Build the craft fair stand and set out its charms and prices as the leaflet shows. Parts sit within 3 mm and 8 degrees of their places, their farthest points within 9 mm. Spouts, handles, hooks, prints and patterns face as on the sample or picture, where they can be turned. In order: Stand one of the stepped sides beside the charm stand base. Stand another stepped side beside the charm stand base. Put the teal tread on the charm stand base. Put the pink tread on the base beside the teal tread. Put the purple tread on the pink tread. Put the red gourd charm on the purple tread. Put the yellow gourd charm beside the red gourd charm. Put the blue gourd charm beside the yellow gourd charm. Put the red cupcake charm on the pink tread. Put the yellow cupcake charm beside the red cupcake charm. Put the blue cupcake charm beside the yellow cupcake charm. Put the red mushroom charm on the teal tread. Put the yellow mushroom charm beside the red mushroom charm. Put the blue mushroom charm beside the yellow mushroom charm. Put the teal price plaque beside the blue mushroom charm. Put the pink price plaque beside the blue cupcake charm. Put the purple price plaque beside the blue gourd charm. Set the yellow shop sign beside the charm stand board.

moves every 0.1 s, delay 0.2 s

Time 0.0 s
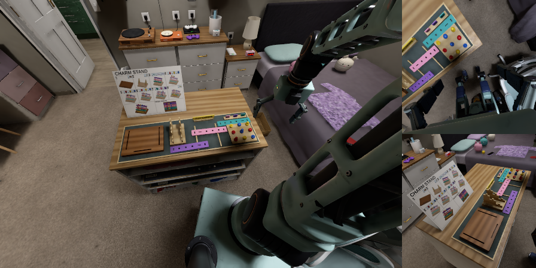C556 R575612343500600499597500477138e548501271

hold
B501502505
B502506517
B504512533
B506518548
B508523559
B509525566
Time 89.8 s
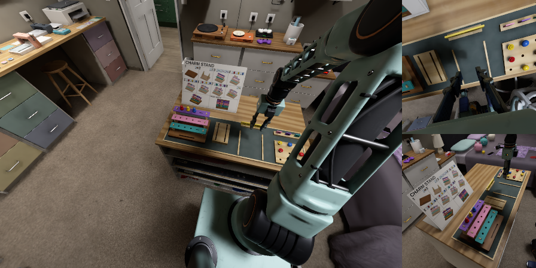C556 R578644354499600499597501476040e560512294

R547520479
R547522480500501499500
R545524480
R541525482
R531526486
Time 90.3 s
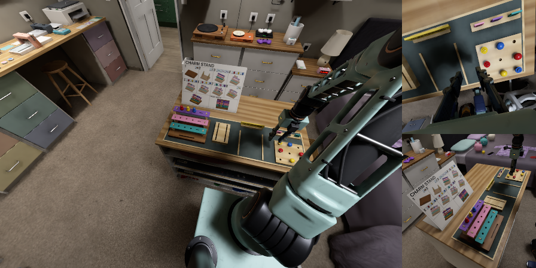C556 R601654343499600499597501476040e572517293

R522526491
R511522495
R503518498
R500514500
R499510500
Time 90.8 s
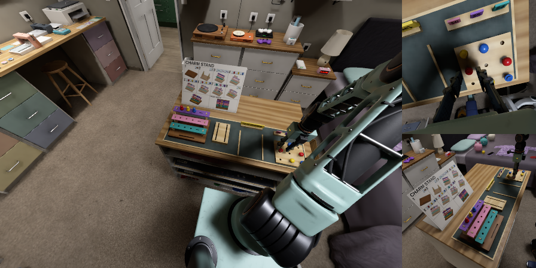C556 R614668337499600499597501476040e585527296

R500505500
hold
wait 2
R500500500500500500460
hold
hold
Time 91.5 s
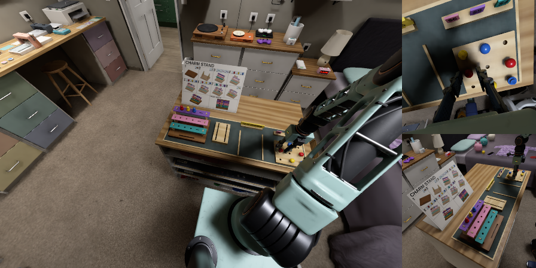C556 R614671337499600499597501476040e586528298

hold
hold
hold
R499497500
R499491500
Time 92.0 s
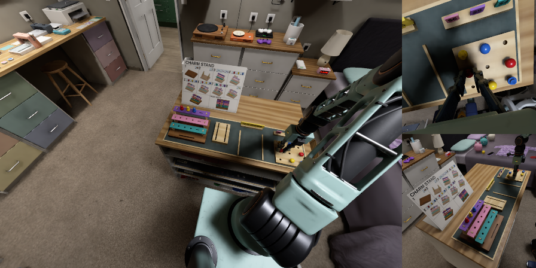C556 R614671337499600499597501476023e586528298

R497481501
R493471503
R482465506
R470465510
R460469514
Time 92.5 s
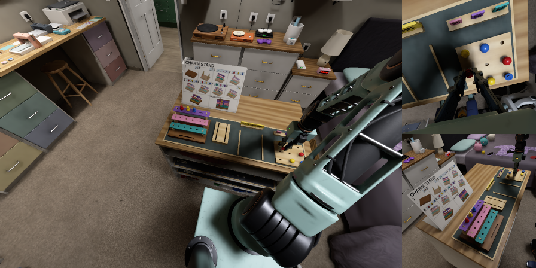C556 R612661338499600500597500475022e579521293

R455476515
R454482516
R452485516
R451487517
R450490517
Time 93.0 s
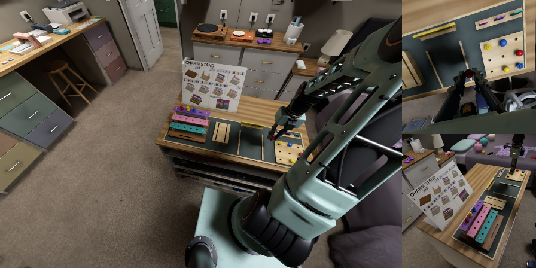C556 R591648345500600499597500476022e566513292

R450492517
R450493517
R450494517
R450495517
R450496517
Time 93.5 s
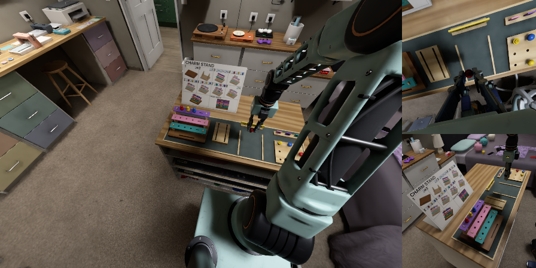C556 R564642355500600499597500476022e554510293

R449497517
R450499517
R450500517
R450500517
R449500517e484510515
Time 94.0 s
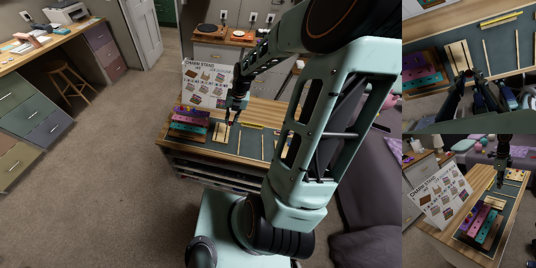C556 R533640365500600499597499476022e541513301

R450501517
R451502517
R450502517
R449503517
R450505517
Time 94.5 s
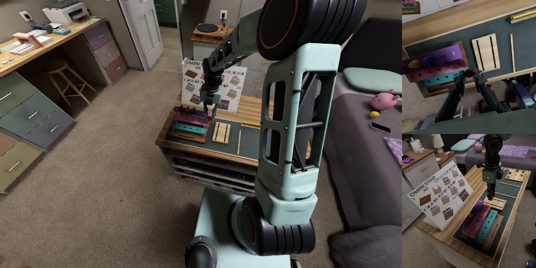C556 R505641375500600499597499476022e529520310

R450506517
R451507516
R454508515
R462510513
R471511510
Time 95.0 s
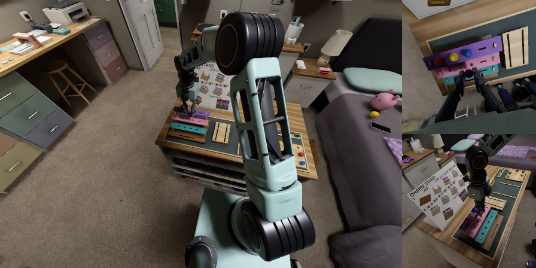C556 R478644384501600498597499476022e515533318

R482511507
R493510503
R499507501
hold
hold
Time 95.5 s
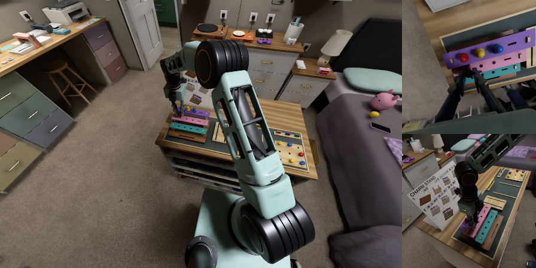C556 R467650388500600499597499476022e509541322

hold
R500501500
R500503500
R500505500
R500506500
R500507499
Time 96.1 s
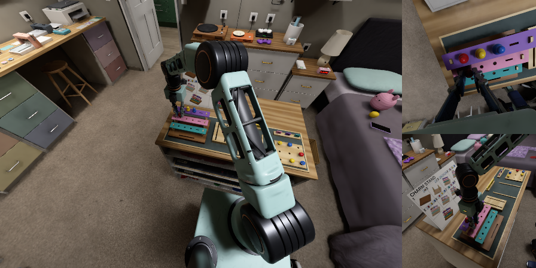C556 R467651388500600499597500476022e509541322

R500508499
R500505500
hold
hold
R500501500500499500510
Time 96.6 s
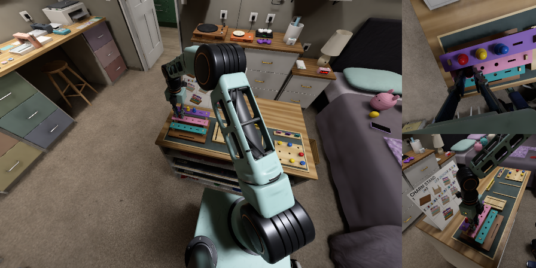C556 R467654388500600499597500476022e508543323

R500501500500499500505
hold
hold
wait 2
R500494500
R500486500
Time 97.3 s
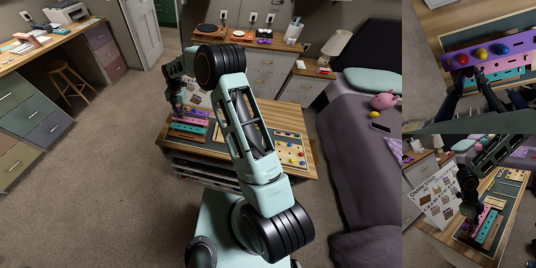C556 R467654388500600499597499477028e509543323

R500475500
R503469499
R515469496
R528473493500500500513
R541479490
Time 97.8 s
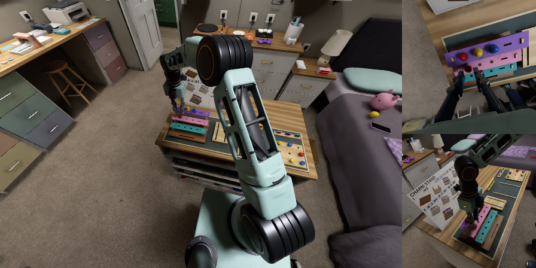C556 R470641387500600500597500477028e512535319

R549486488
R553492487
R553495487
R554497487
R554500487
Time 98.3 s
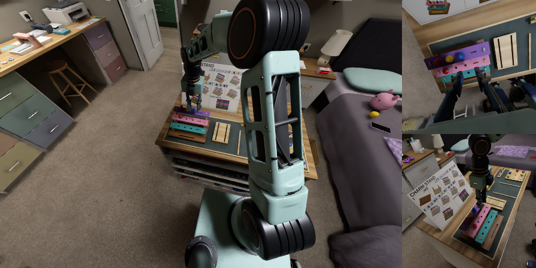C556 R496634380500600500597500476041e526521310

R554502487
R554502487e525490488
R554503487
R554505487
R553506487
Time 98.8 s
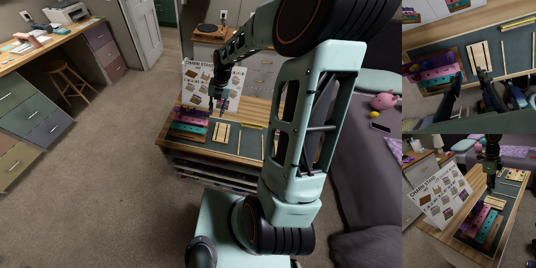C556 R523634374499600500597500476041e537515304

R553506487
R553507487
R553509487
R553510487
R553510487
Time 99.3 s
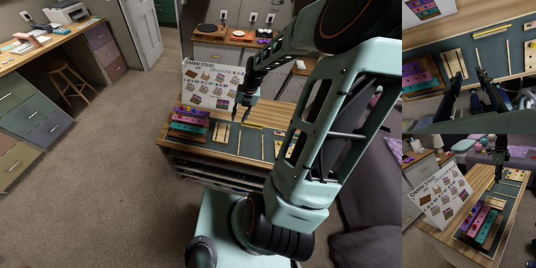C556 R555639366499600500597501477041e551513298

R553511487
R553513487
R552514487
R552515487
R551517488
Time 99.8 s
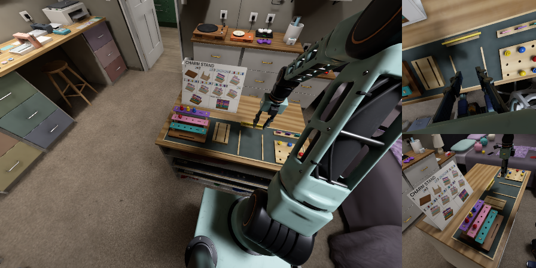C556 R581644359499600499597501477041e561514297

R550520488
R548523488
R544526489
R534530492
R523531495
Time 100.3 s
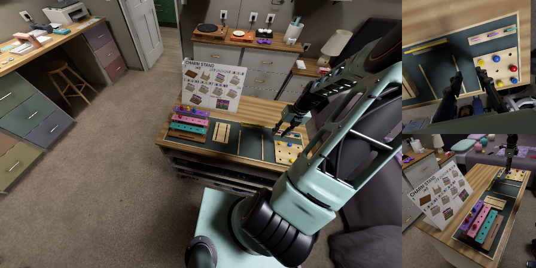C556 R611657352499600499597501477041e579524299

R511525498
R503519499
R500514500
R499511500
hold
